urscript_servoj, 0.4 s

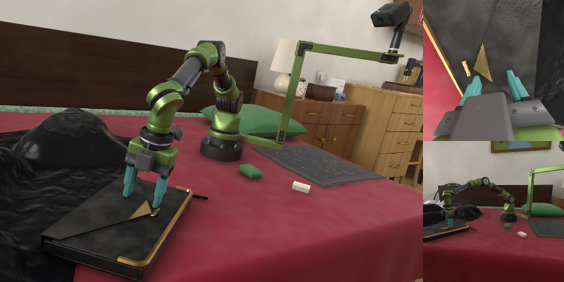R joints 6 54 8 60 -37 78 -21, 563 -48 59, 1 -12 -99, 6 -99 12, 60. Camera 1112 214 382, -93 -22 -28, -27 95 15
servoj([0.1056, 0.9497, 0.1366, 1.0405, -0.6426, 1.3690, -0.3675])
rq_move(93)

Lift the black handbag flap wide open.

servoj([0.1101, 0.9785, 0.1353, 1.0235, -0.6395, 1.3544, -0.3672])
